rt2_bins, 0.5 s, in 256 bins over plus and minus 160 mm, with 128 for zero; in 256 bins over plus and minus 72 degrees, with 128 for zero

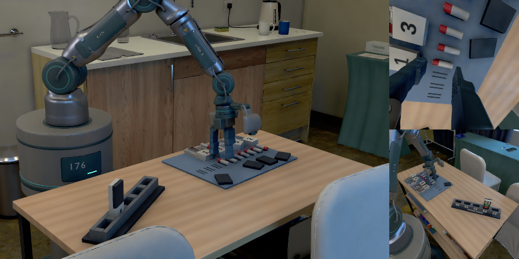R 446 419 50, 15 3 -99, 96 22 15, 57. Base. Camera 1773 -577 697, -80 51 -32, 53 84 2

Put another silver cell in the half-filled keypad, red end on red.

0 128 128 116 128 128 128 94 128 128 128
